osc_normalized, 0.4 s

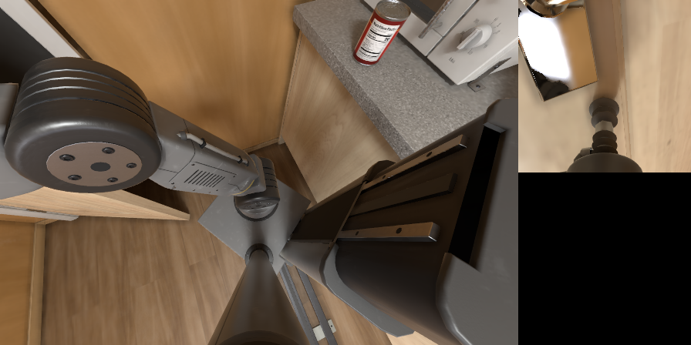R 509 335 1105, 90 -44 -5, 43 90 -10, 40. Base. Camera -28 106 1247, 21 -30 -93, -81 -58 0

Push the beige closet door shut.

[0.164, -0.231, 0.000, -0.002, -0.012, -0.011, -1.00, 0.000, 0.000, 0.000]
